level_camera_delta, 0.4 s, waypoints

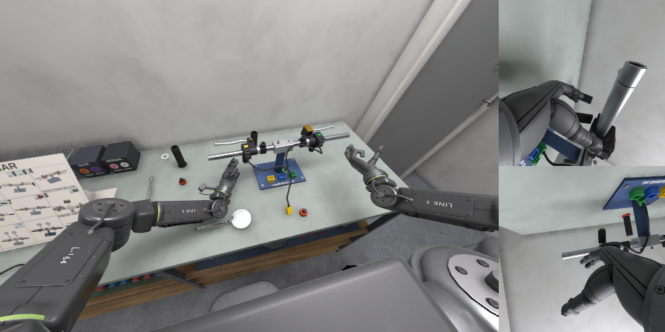R 420 423 437, 41 -37 83, -65 51 56, 76, tips 13 -5 105, 20 84 105, 5 84 105, -8 34 55, -18 33 50. L -57 505 443, 51 -57 64, 17 -67 -72, 77, tips 12 5 104, 20 -84 105, 6 -84 105, -8 -34 56, -18 -32 50. Base. Head -14 50. Camera 637, 0 77 64, 100 0 0

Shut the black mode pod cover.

R448548555519499446500t500500500i500500500m500500500r500500499l501500499 L500500500500500500499t500499500i500501500m500500500r500500500l500500500
